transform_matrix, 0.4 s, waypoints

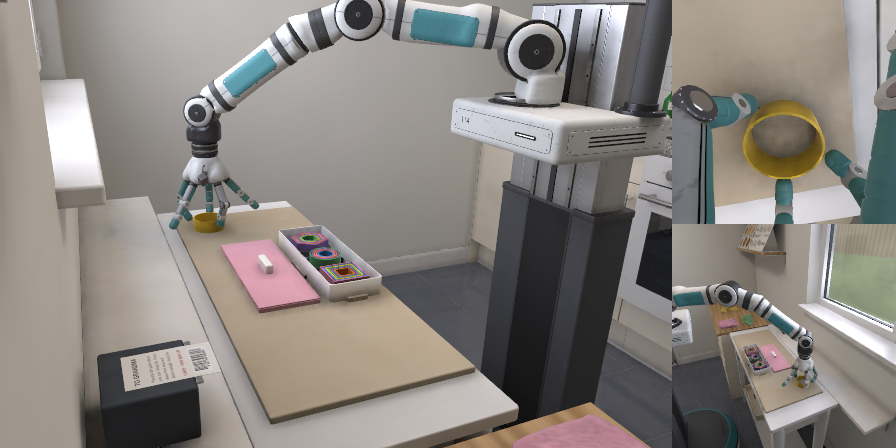R 659 -359 42, 0 0 -100, 34 -94 0, 82, tips 0 -49 146, 113 -37 129, 29 39 147, -29 40 147, -112 -36 130. Base. Camera 931 947 496, -40 -85 -34, -91 41 2
matrix: 0.939 0.344 -0.001 0.659 0.344 -0.939 0.003 -0.359 0.000 -0.003 -1.000 0.042; gripper: 0.082; thumb: 0.000 -0.049 0.146; index: 0.113 -0.037 0.129; middle: 0.029 0.039 0.147; ring: -0.029 0.040 0.147; little: -0.112 -0.036 0.130
base: 0.000 0.000 0.000

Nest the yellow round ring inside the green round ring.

matrix: 0.939 0.344 -0.001 0.660 0.344 -0.939 0.003 -0.359 0.000 -0.003 -1.000 0.042; gripper: 0.070; thumb: 0.000 -0.043 0.146; index: 0.112 -0.037 0.129; middle: 0.025 0.033 0.147; ring: -0.025 0.035 0.147; little: -0.113 -0.037 0.129
